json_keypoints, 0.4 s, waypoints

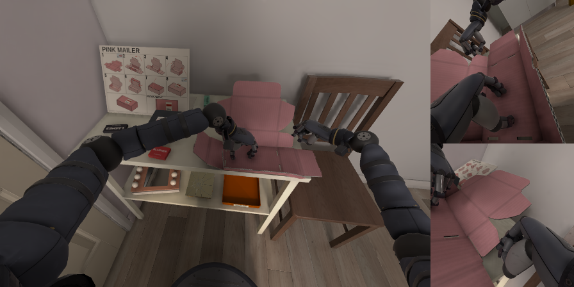R 652 -262 783, 26 49 -83, 65 54 53, 0, tips 21 44 80, 17 48 124, 6 44 74, -10 40 66, -22 38 60. L 537 -51 778, 0 0 -100, -31 95 0, 49, tips 15 -15 125, 24 -78 126, 7 -79 125, -10 -40 66, -21 -39 59. Base. Head 6 47. Camera 127 9 1273, 68 7 -73, 10 -99 0
{"right": {"points": [620.1, -321.7, 882.6, 645.2, -267.8, 777.9, 658.2, -257.0, 788.5], "thumb": [21.4, 43.9, 80.3], "index": [17.5, 47.6, 124.4], "middle": [5.9, 43.7, 74.4], "ring": [-10.1, 40.0, 66.2], "little": [-22.4, 38.4, 60.0]}, "left": {"points": [536.4, -51.0, 897.7, 526.3, -18.1, 777.7, 547.4, -83.4, 777.6], "thumb": [15.3, -14.8, 124.8], "index": [23.7, -78.1, 125.7], "middle": [6.5, -78.7, 125.5], "ring": [-10.3, -40.5, 65.7], "little": [-21.0, -39.0, 59.3]}, "base": [0.0, 0.0, 0.000], "head": [0.103, 0.820]}

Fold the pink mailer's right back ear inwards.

{"right": {"points": [561.4, -306.4, 900.8, 593.8, -255.4, 796.7, 606.9, -245.1, 807.7], "thumb": [22.2, 44.2, 80.6], "index": [17.4, 45.9, 123.5], "middle": [5.9, 43.7, 74.3], "ring": [-10.2, 40.4, 66.5], "little": [-22.4, 38.4, 59.9]}, "left": {"points": [537.0, -51.1, 884.1, 524.7, -13.1, 764.8, 547.8, -85.0, 763.4], "thumb": [15.1, -14.4, 124.5], "index": [24.4, -84.3, 126.3], "middle": [5.5, -83.7, 126.5], "ring": [-10.4, -40.7, 65.5], "little": [-21.2, -38.9, 59.4]}, "head": [0.102, 0.820]}
